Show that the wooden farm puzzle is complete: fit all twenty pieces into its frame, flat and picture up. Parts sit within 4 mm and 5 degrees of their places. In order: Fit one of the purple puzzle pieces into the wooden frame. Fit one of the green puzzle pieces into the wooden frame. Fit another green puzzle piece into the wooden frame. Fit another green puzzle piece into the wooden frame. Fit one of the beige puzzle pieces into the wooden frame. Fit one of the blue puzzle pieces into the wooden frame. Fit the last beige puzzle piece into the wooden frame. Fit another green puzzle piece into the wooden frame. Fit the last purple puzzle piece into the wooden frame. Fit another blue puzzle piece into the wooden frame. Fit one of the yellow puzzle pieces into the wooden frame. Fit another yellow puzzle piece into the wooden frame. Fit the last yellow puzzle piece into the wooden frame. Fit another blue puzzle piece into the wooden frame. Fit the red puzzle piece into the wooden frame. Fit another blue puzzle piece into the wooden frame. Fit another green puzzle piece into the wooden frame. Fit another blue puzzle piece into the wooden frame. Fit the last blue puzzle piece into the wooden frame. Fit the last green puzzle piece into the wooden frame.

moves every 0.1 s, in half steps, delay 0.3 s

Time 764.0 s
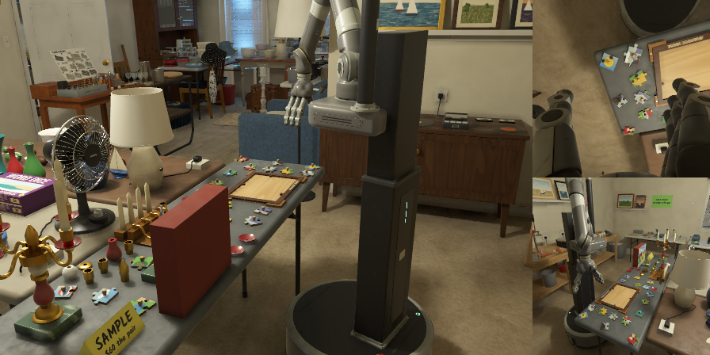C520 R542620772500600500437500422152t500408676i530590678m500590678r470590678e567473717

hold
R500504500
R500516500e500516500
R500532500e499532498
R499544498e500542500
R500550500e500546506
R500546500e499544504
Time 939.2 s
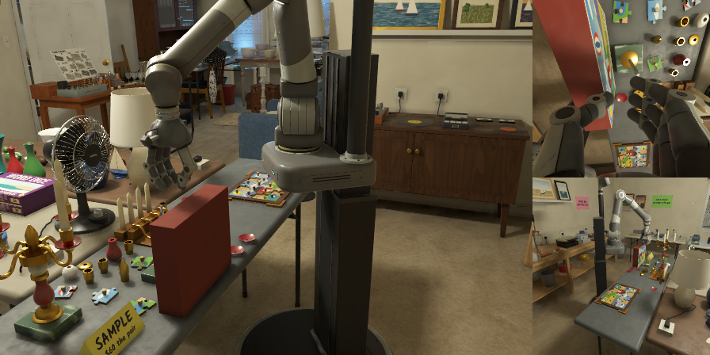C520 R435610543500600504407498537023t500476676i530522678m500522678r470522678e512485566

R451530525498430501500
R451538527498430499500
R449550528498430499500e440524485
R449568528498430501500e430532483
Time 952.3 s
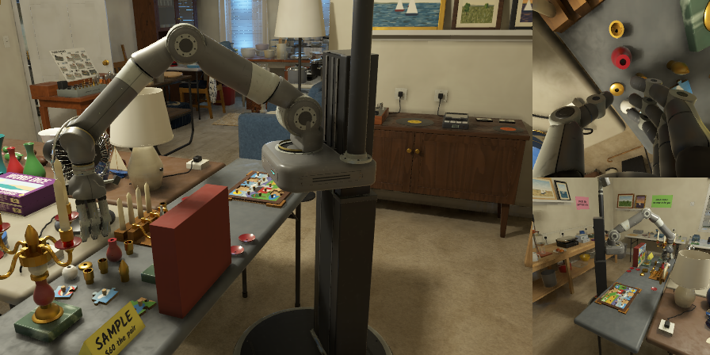C520 R367655551501600494567495426024t500475676i530522678m500522678r470522678e444527574

R481536402497460503500e483572459
R488536422497468503500
R494530446498478501500
R497522472499488502500
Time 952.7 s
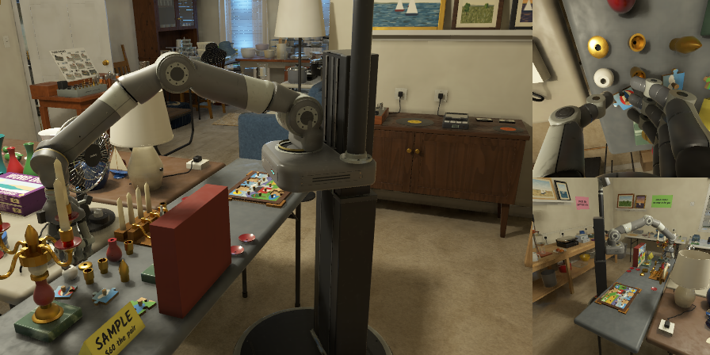C520 R361663527504600493589494454024t500475676i530522678m500522678r470522678e438545563

R499516490499496502500
R501508498
hold
hold
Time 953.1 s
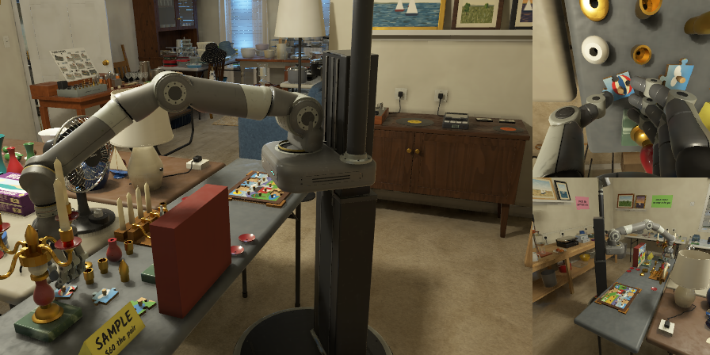C520 R360668519504600493593494465024t500475676i530522678m500522678r470522678e437553560

hold
hold
R501510502t500502499i500499500m500498499
R501518504t500504499r500499500
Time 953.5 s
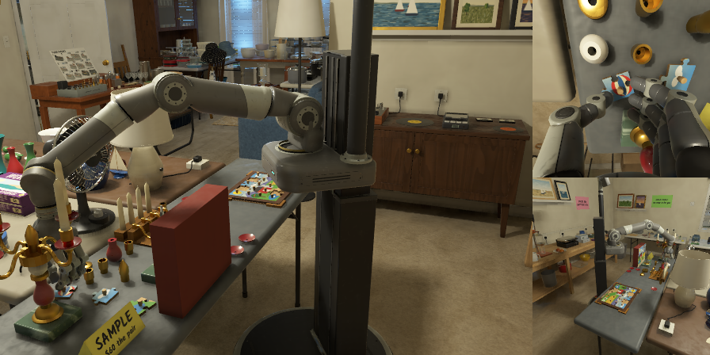C520 R360669519504600493593494464024t500475676i530522678m500522678r470522678e437553560

R499522502t500501500i500499500m500499500r500500501
R498520501t500503500m500499500r500499500
R500516500i500497500m500498500r500497500
R500508500t500504500i500495500m500496500r500494499
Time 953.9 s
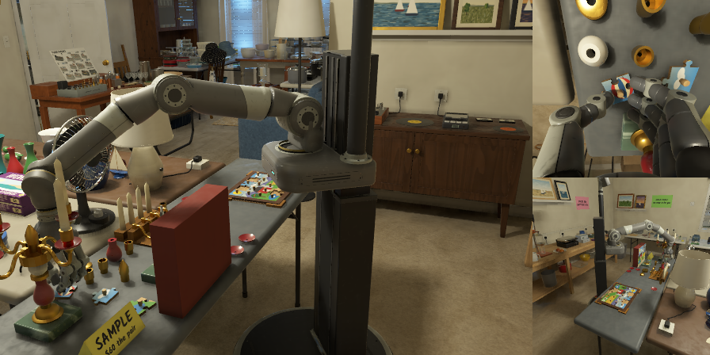C520 R360672520504600493593494464020t500477675i530522678m500521678r470522678e437555560

Rt500504500m500496500r500495500
Rt500504500i500495500m500496500r500495500
Rt500504500i500495500m500496500r500496500
Rt500501500i500499500m500500501r500499500
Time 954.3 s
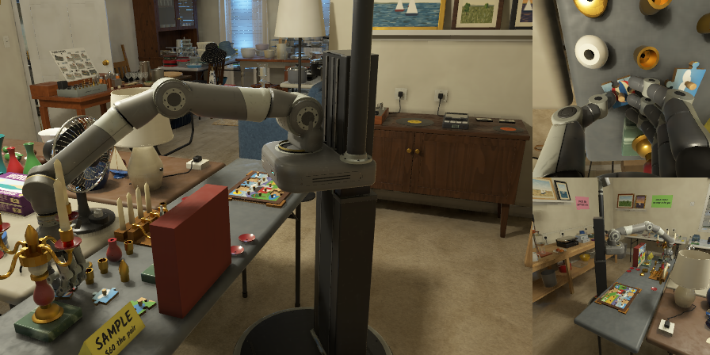C520 R360674520504600493593494464014t500480676i530518678m500518678r470518678e436557560

Rt500503499i500499500m500498500r500498500
Rt500503499
Ri500499499
Rt500503499r500499499
Ri500499499m500497499
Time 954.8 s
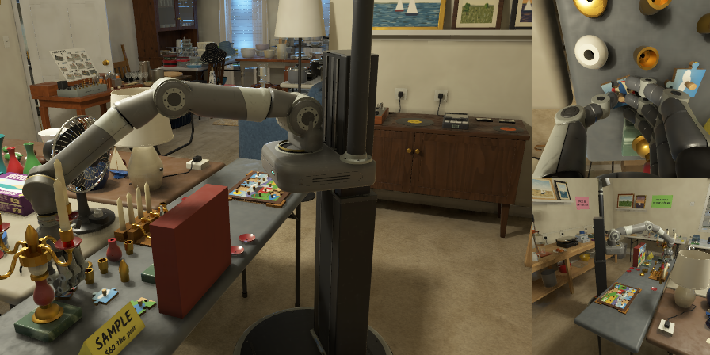C520 R360674520504600493593494464009t500483675i530515678m500516678r470514678e436557560

Ri500499500
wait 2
R500492500
R500482500
R501468502
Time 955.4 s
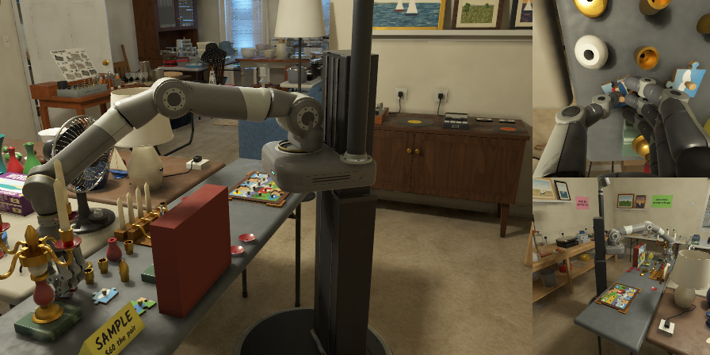C520 R360674520504600493593494464008t500484675i530513677m500516678r470513677e436557560

R500456508500502500500
R501446529500506500500
R501442551500510500500
R504442578499516498500
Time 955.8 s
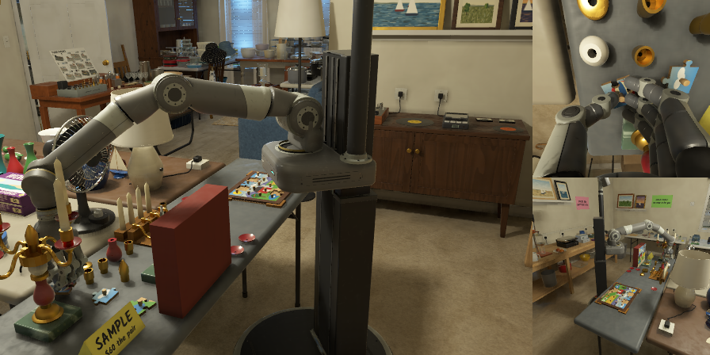C520 R360668520503600493593494464008t500484675i530513677m500516678r470513677e437551561

R509446599501520498500
R513450612501524498500
R518452617499526498500e524430554
R525452620500526500500
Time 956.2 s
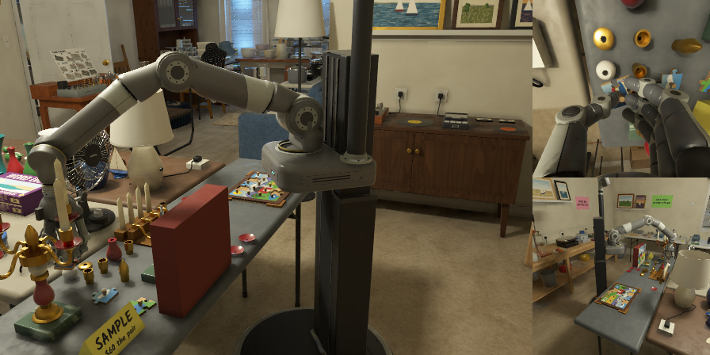C520 R361655537502600492588494453008t500484675i530513677m500516678r470513677e440536570

R531452618502526499500
R536452617501526498500
R542454613499528498500
R549456611499528498500
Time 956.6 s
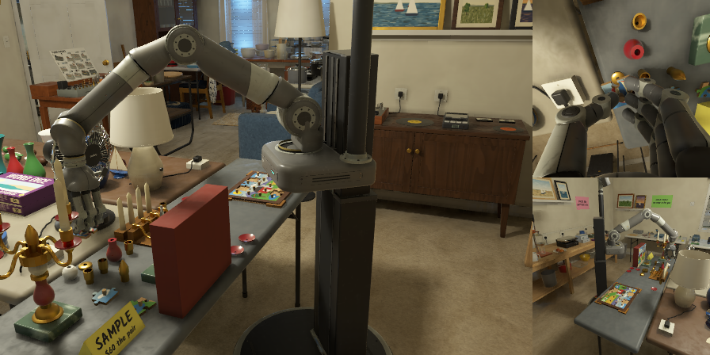C520 R367644563500600492577495436008t500484675i530513677m500516678r470513677e447520582

R553460610501528498500
R557472609501528498500e545456532
R563484608499528498500e543462530
R567492609499530498500
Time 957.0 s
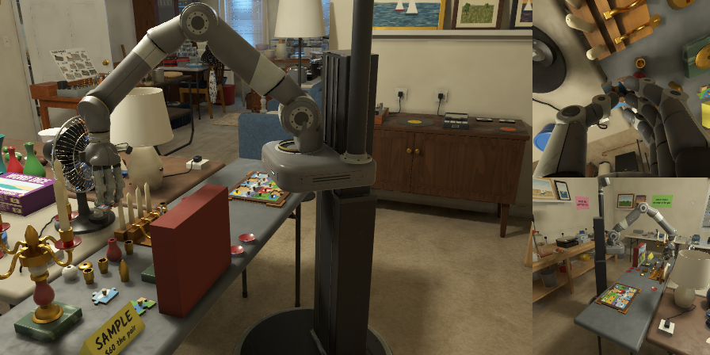C520 R377635588499600492561494421008t500484675i530513677m500516678r470513677e457507593

R572498609501530498500
R575506607501530498500
R576510602502530499500
R578516600500528500500
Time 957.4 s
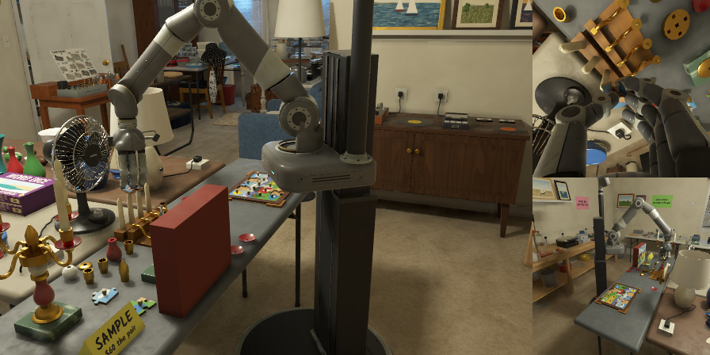C520 R392632612497600492542494409008t500484675i530513677m500516678r470513677e467499601

R580520601499528498500
R579524599501528498500
R579528597502528499500
R581528597500530500500e510502539
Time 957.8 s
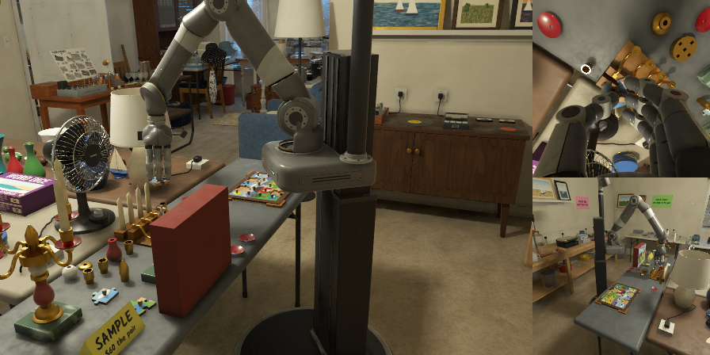C520 R410636635496600493520494402008t500484675i530513677m500516678r470513677e474496609

R581526597500530500500
R581526597502528499500
R581528597501528498500
R579528599500528500500
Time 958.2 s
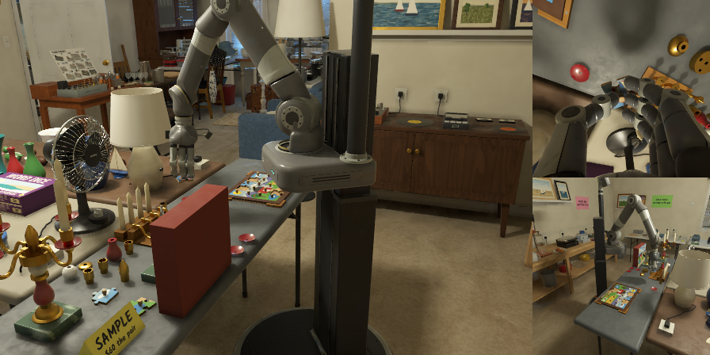C520 R427642657494600494497494400008t500484675i530513677m500516678r470513677e477496619

R579528599500528500500
R579526599502530499500
R577526598502530499500
R576526600502528499500e512532561
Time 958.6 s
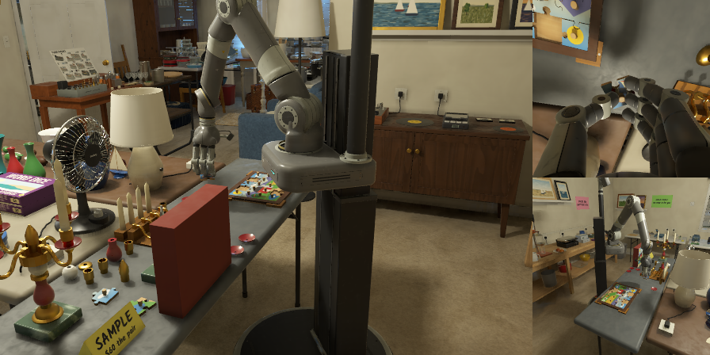C520 R446648679493600495476493403008t500484675i530513677m500516678r470513677e479500632

R576528602502528499500e512536561
R574528603500530500500e517538564
R572526603500530500500e531540571
R568528602502528499500
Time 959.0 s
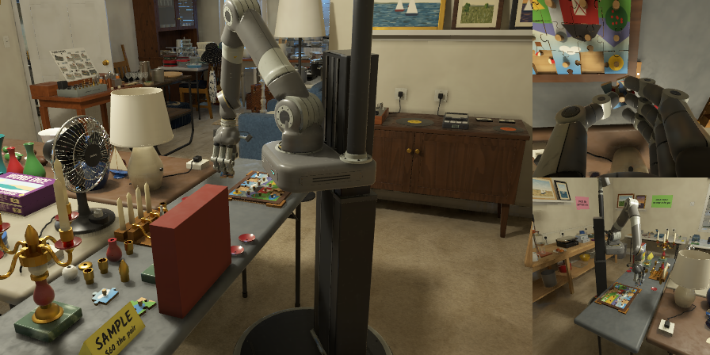C520 R463655702493600497455494411008t500484675i530513677m500516678r470513677e482507646

R562530596502526501500
R549532576502522501500
R538532558502516499500
R521530534502508499500
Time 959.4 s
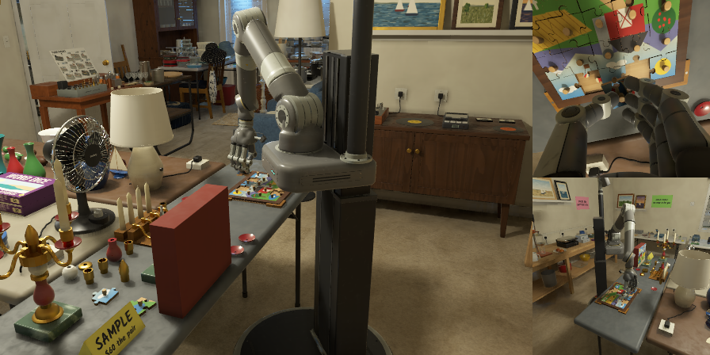C520 R478661724492600498436494423008t500484675i530513677m500516678r470513677e488517662

R508528514502504499500
R501520504
R499512498
R499506498
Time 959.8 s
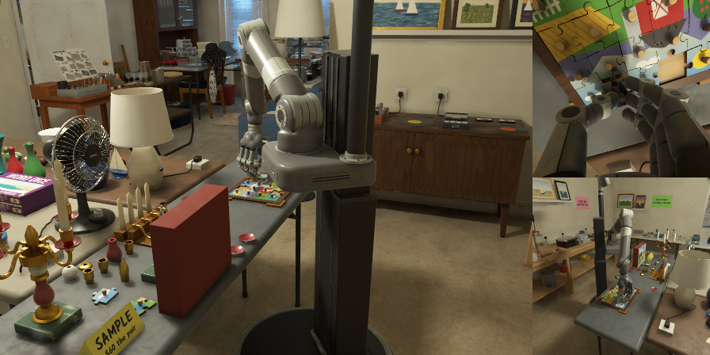C520 R483668733492600499430494429008t500484675i530513677m500516678r470513677e490525669

hold
R500500500
hold
R500500500501500502500
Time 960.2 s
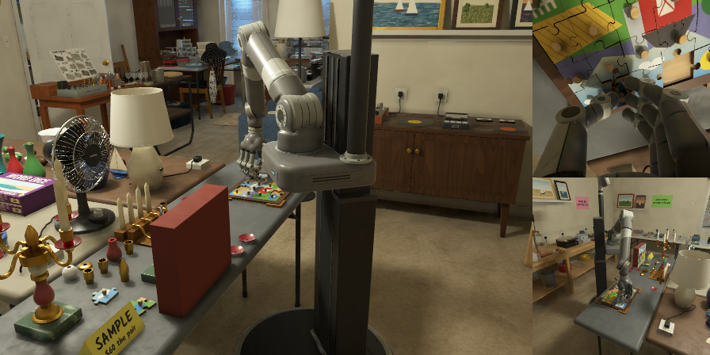C520 R483670733492600500430494429008t500484675i530513677m500516678r470513677e490526669

R502502499499500502500
R504504499497500505500
R502506499e523502510
R500508500e519502510
R500508500e508504506
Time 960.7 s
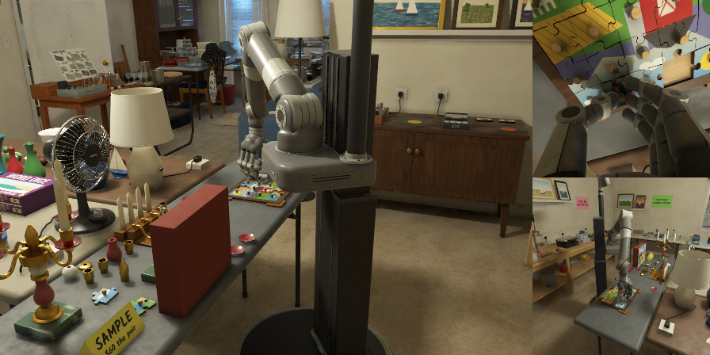C520 R484671733490600499430492429008t500484675i530513677m500516678r470513677e492526670

R500508500e503506505
R500508500
R500506500
hold
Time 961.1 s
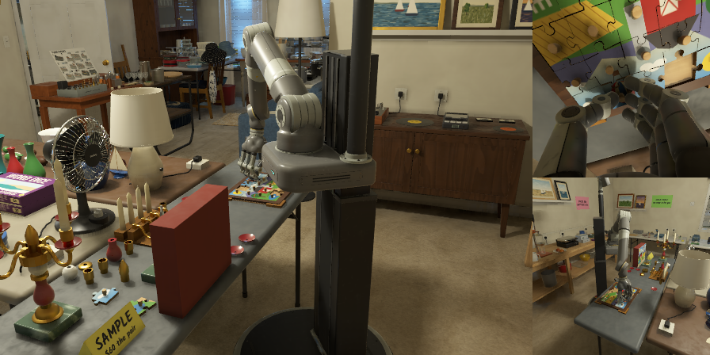C520 R484672733490599498430492429008t500484675i530513677m500516678r470513677e494527672

hold
Rt500501500
Rm500499500
Rt500499500i500501500m500501500r500501500
Rt500498500i500503500m500502500r500503500
Rt500496500i500504500m500504500r500504500
Rt500495500i500505500m500505500r500505500
Rt500494501i500507501m500505500r500506501
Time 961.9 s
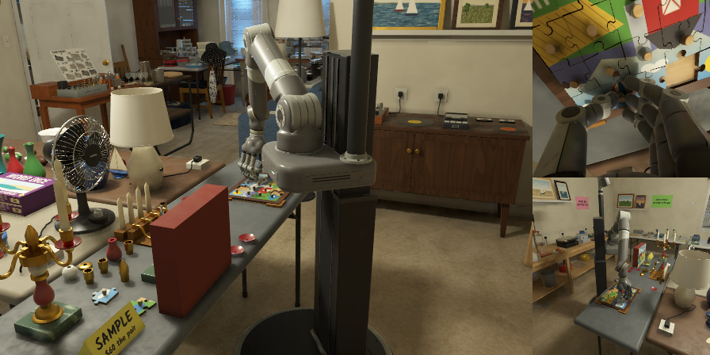C520 R484673733490599498430492429010t500483675i530514677m500517678r470514677e495527672

Rt500493501r500505501
Rt500493501r500504501
Ri500502500
Rt500495500
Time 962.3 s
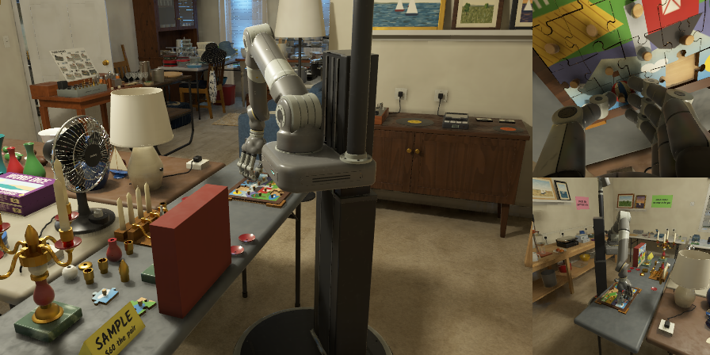C520 R484673733490599499430492429020t500479675i530520678m500522678r470520678e494527672

Ri500501500
R500500500t500497501
R500494500
R500484500
R499470496t500502500
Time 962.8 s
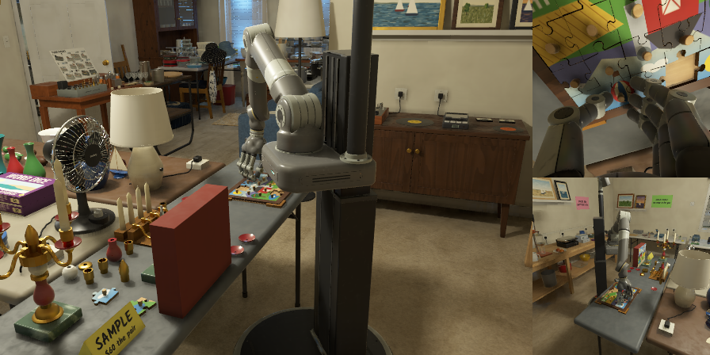C520 R484673733490599499430492429025t500474675i530522678m500523678r470522678e494527672

R495460489499498498500
R486450471500498494500t500503499
R479446452502500491500
R471450437501500489500
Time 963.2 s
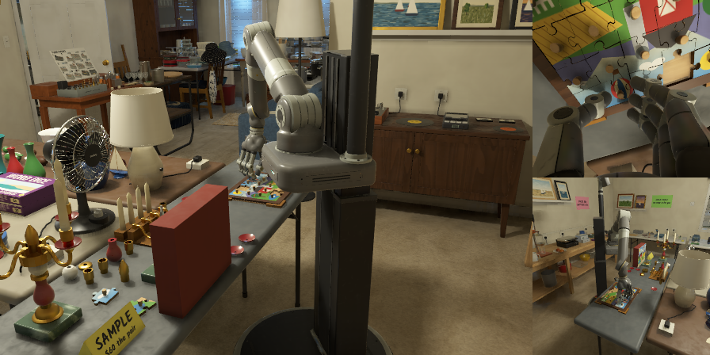C520 R484668733490599499430492429026t500473676i530522678m500523678r470522678e494523669

R470460431499500490500t500501500
R476472446500500492500
R485484467500500494500
R492494484499500496500
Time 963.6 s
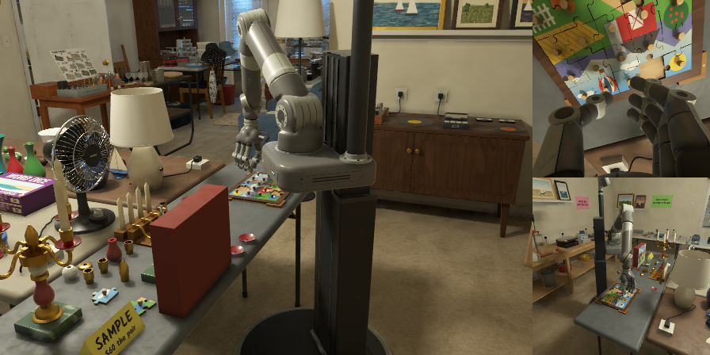C520 R479657721496600500430497428024t500475676i530522678m500523678r470522678e488512656

R498498494
hold
hold
Rt500499500i500501500r500501500
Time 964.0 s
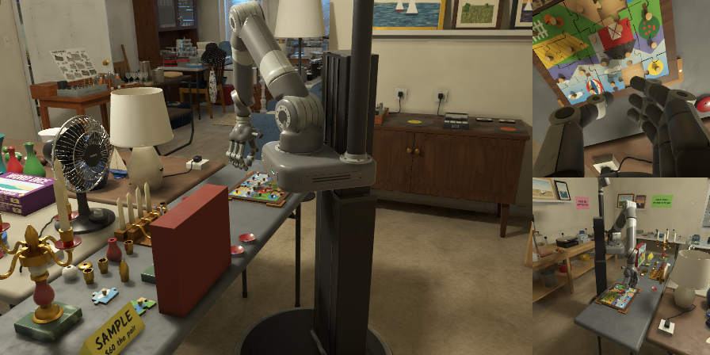C520 R476654715500600500430500428024t500475676i530522678m500523678r470522678e485509652

Rt500490504i500514504m500510503r500515504
Rt500468508i500547505m500532506r500547505
Rt500447504i500577494m500548503r500577494
Rt500442497i500584478m500557497r500583478
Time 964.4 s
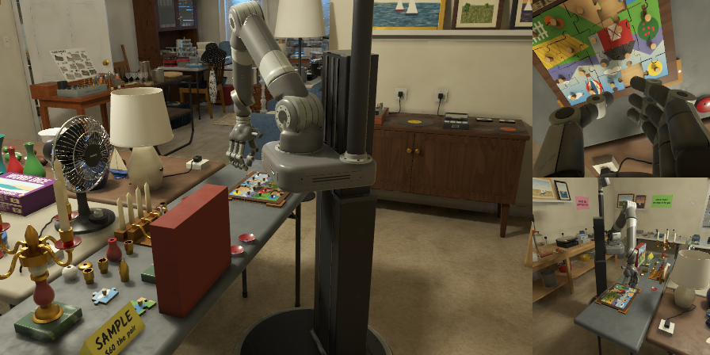C520 R476654715500600500430500428027t500474676i530525679m500524679r470525679e485509652

Rt500457493i500560474m500541494r500559474
Rt500477494i500530481
Rt500489496i500511491r500513490
Ri500505496
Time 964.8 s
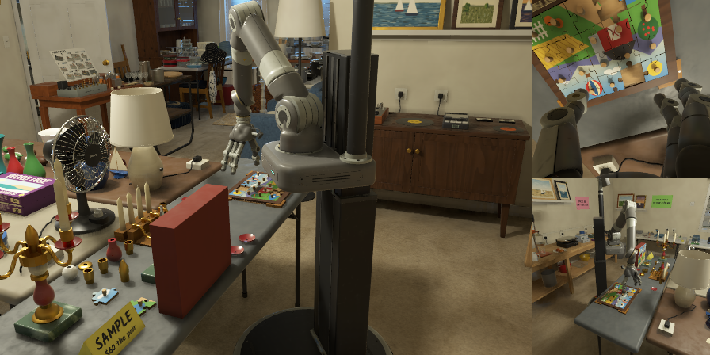C520 R476654715500600500430500428141t500418680i530614666m500583681r470612667e485509652

R499500498t500501499i500505495m500497500
R498496492500498500500t500510499m500489499
R494492483500496500500
R485486465502490501500t500510499m500490499
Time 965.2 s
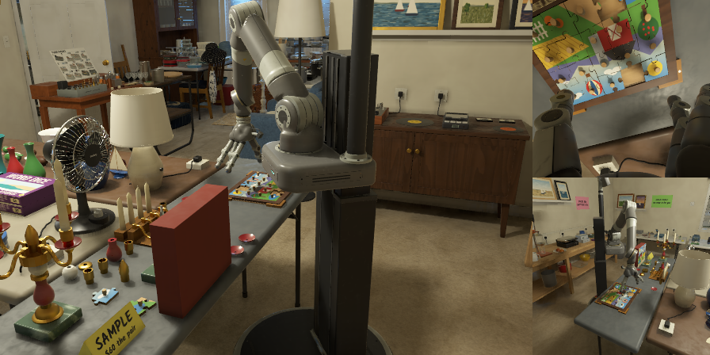C520 R476654715500600500430500428152t500409677i530623659m500589679r470625657e485509652

R475482442502484501500t500508499m500489499
R467478420501478502500t500508500m500488500e500462446
R460476403501474504500t500507500m500488500e504458437
R456474396503470503500t500507500m500487501
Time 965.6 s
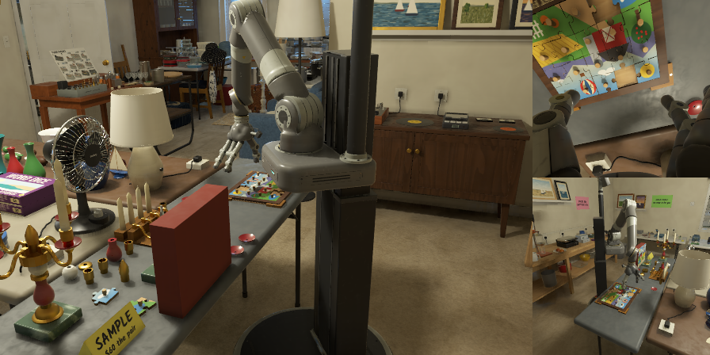C520 R472651707499600501436500423130t500421676i530624657m500575678r470625657e486504646

R458474393503470503500t500507499m500487500
R458476393501470504500t500507499m500488500
R455476392499470504500t500508500m500488500
R455474392499470502500t500509500m500488500
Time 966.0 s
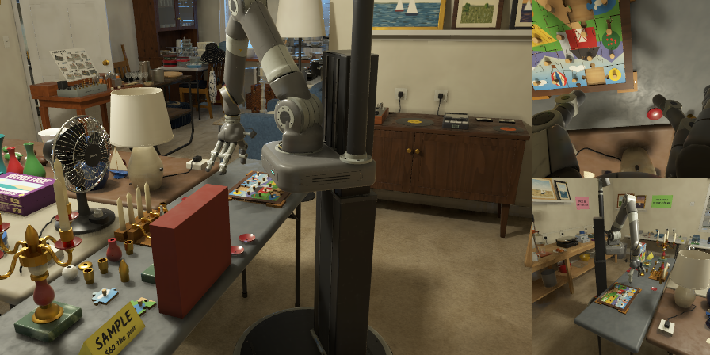C520 R463646684496600503454501411106t500429676i530625657m500559678r470625657e488495631

R455474392499470504500t500510500m500488500
R456476394499470504500t500510500m500488500
R456476394499470504500t500510500m500488500
R454476394499470504500t500510500m500488500
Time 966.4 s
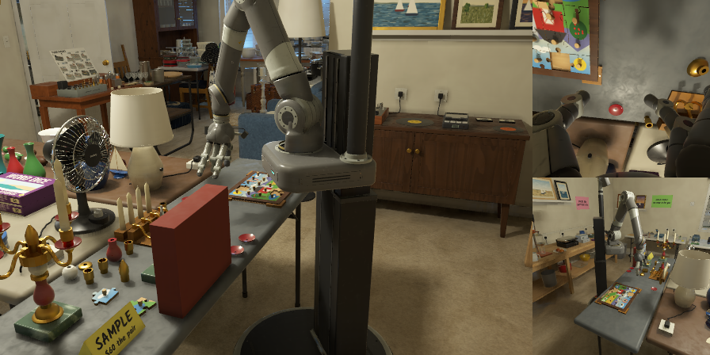C520 R453640660492600503477501403084t500438676i530625657m500545678r470625657e493488617

R456474394499470504500t500511500m500488500
R455474392497470505500t500512500m500488500
R456476394497470505500t500512500m500495500
R456476394497470505500t500512500m500495500
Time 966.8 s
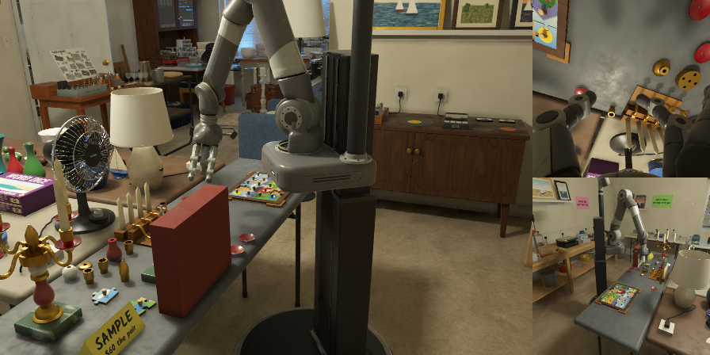C520 R443635636489599501500501400059t500449676i530625657m500532678r470625657e499484607

R456476394497470505500t500512500m500497500
R453474392497470505500t500512500
R453474392497470505500t500512500
R454476394497470503500t500502499i500499501m500496499r500499501
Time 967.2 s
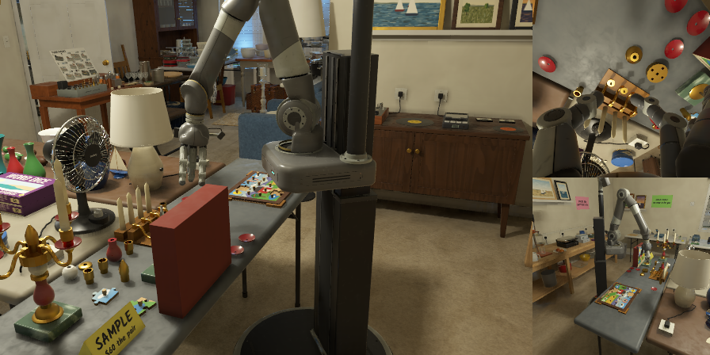C520 R433629612485599497523501403038t500462676i530625657m500524678r470625657e502482600

R454476394497470503500t500502499i500496504m500494498r500495505
R454476394495470505500t500501500i500500501m500499500r500499500
R456476394495470505500t500505499i500498502m500497499r500499501
R456480394495470505500i500494505m500497499r500498502
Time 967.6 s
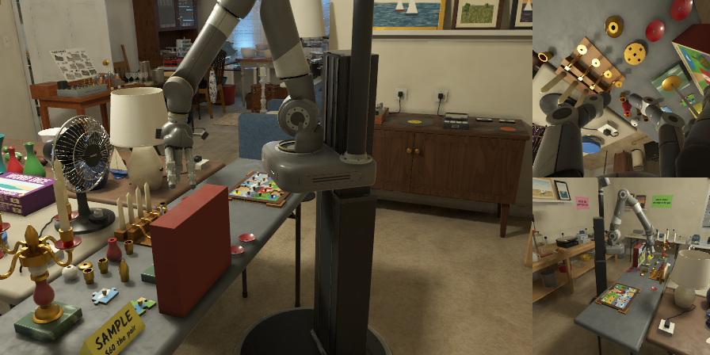C520 R423623588484598493545501411027t500470675i530624657m500520677r470624658e501483596

R454486394495470503500t500502501i500501499m500503501r500505496
R454494396497470503500t500500501m500501500r500504497
R457506398497470503500t500501501i500509492m500505502r500504496
R459528405495472503500i500505496m500503501e435528473
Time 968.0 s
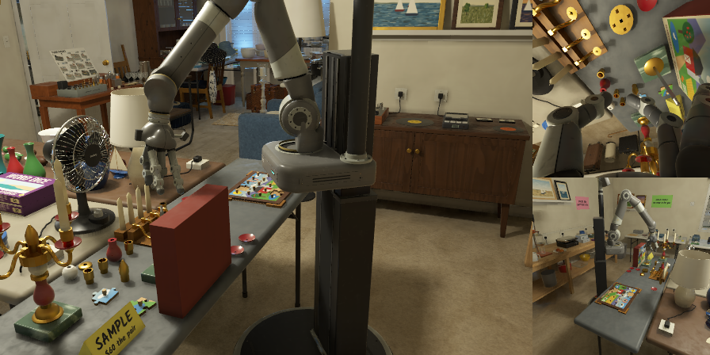C520 R413619564484598486565500424020t500474675i530617663m500518677r470621661e494485592

R461548413495476503500i500503497e428534471
R465568422495478503500m500501500
R469584429495480503500
R473594437497482503500
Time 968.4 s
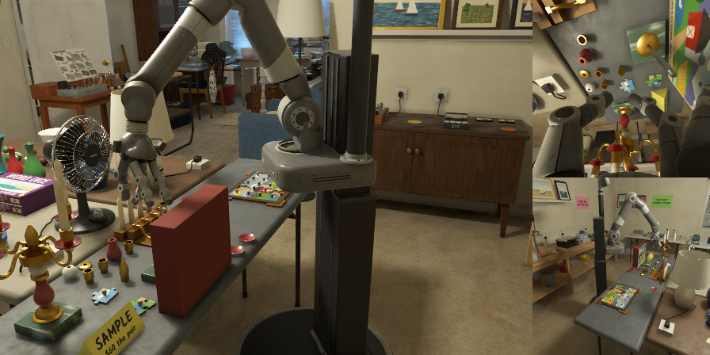C520 R404625542486597481579500439024t500475676i530624658m500522678r470624657e480491586

R477598444497484503500
R480602456497488503500
R481600466497490503500
R483590473
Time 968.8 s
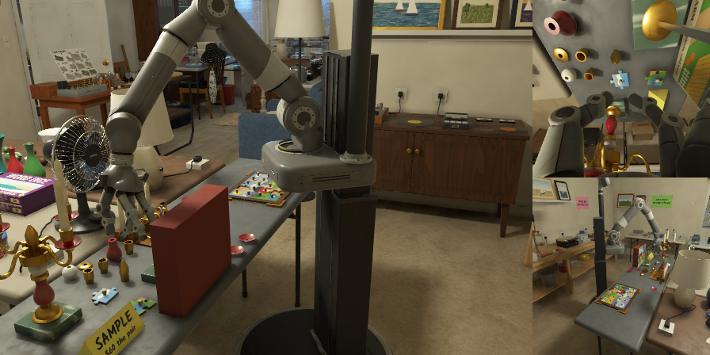C520 R398645527488597477587499451024t500475676i530625657m500522678r470625657e461505580

R484576477499498502500
R483552482
R483532484
R486514485
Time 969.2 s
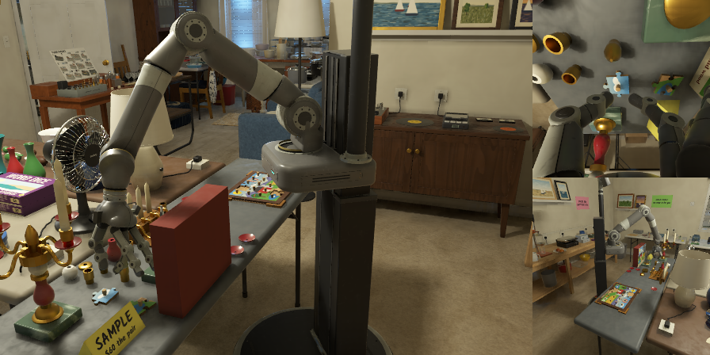C520 R394665519489596475590499456024t500475676i530625657m500522678r470625657e449520574

R489504488
R495500495
hold
R500498500
